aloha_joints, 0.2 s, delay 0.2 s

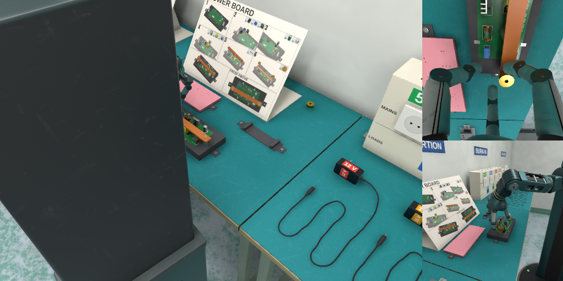R joints 45 19 79 -36 -81 -114, 344 -355 71, 0 0 -100, 34 94 0, 41, tips 0 -29 152, 24 14 153, -25 14 152. Torso joints 828. Base. Camera -426 51 754, 57 -41 -71, -60 -80 -2
[0.783, 0.327, 1.386, -0.634, -1.413, -1.998, 0.27, 0.000, -0.029, 0.152, 0.024, 0.014, 0.153, -0.025, 0.014, 0.152, 0.828, 0.000, 0.000, 0.000]

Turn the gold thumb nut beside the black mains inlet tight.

[0.692, 0.324, 1.388, -0.657, -1.466, -1.925, 0.27, 0.000, -0.028, 0.153, 0.024, 0.015, 0.153, -0.024, 0.014, 0.153, 0.828, 0.000, 0.000, 0.000]
